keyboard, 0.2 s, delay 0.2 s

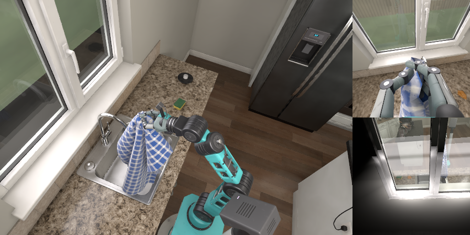R -46 705 529, -81 41 43, 47 0 88, 1, tips 0 -2 119, 19 -3 118, 0 13 124, -19 6 122. Camera 1364, 9 79 61, 99 -12 0

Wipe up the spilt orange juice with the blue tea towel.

> x1
